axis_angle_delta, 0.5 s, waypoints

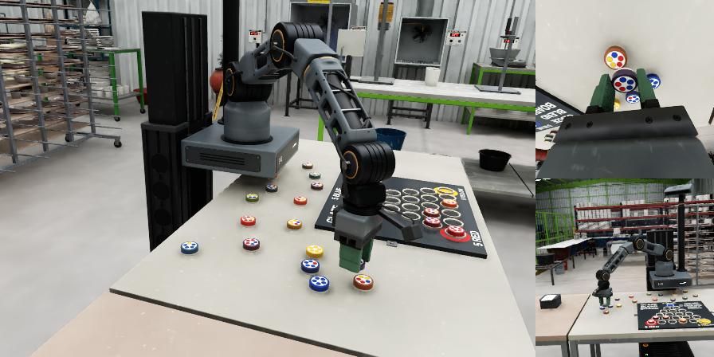R 437 -445 61, 0 0 -100, -32 -95 0, 36. Base. Camera 462 -1137 464, -26 90 -35, 96 29 4

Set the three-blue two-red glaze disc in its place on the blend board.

position: 3.3 19.8 0.6; rotation: 0.00 0.01 1.00 9.1; gripper: 2.6
base: 0.0 0.0 0.0
